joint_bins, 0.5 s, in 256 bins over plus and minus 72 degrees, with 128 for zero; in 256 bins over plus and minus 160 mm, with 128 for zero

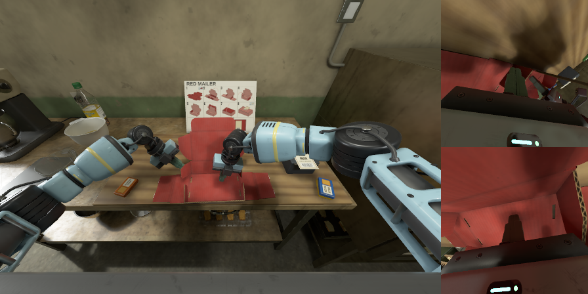R joints 100 13 -110 77 -81 58 -119, 503 -6 907, 0 22 -97, 1 -97 -22, 0. L joints 70 37 -59 79 -87 75 -127, 537 164 941, 0 -58 -81, 39 -75 54, 0. Torso joints 497. Base. Head 0 42. Camera 122 0 1429, 74 0 -67, 0 -100 0

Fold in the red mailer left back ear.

128 128 128 128 128 128 128 0 130 117 124 128 122 124 138 11 128 128 128 128 128 128
